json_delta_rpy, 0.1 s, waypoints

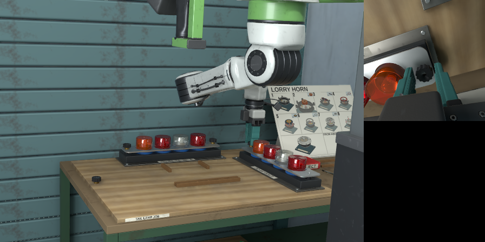R 801 -260 82, 0 0 -100, 99 -14 0, 34. Base. Camera -745 737 511, 89 -41 -20, -41 -91 5

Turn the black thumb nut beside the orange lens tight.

{"arm": {"position": {"x": 0.2, "y": -0.1, "z": 0.1}, "rotation": {"roll": 0.1, "pitch": 0.0, "yaw": 8.9}}, "base": {"forward": 0.6, "left": 0.5, "turn_left": 0.0}}
